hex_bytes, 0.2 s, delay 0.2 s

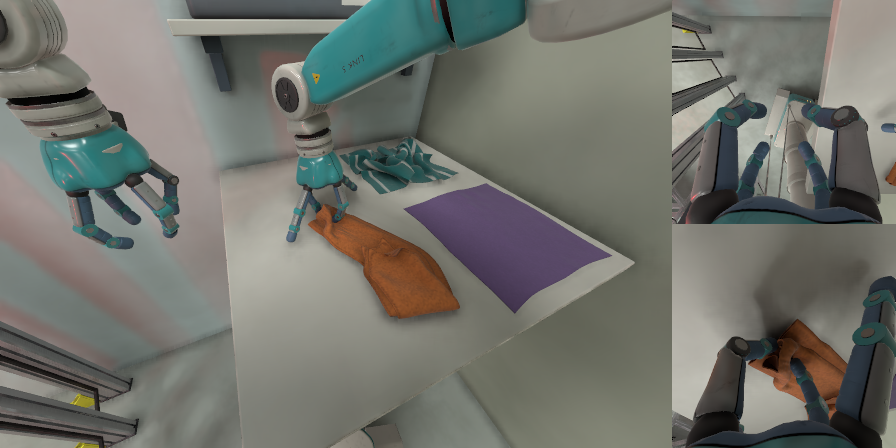R -17 283 342, 13 99 -9, 79 -16 -59, 23, tips 0 -18 122, 96 0 109, 0 18 123, -96 0 108. L -257 206 229, 0 100 1, 36 -1 93, 55, tips 0 34 123, 34 0 123, 0 -34 123, -34 0 124. Base. Head -6 42. Camera 298, 0 67 74, 100 0 0

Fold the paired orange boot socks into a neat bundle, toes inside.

800800800800800800EDC8008297F98008008008007D77F7800800800800800800800800800911800800800800800800800800800800800800800800800800800
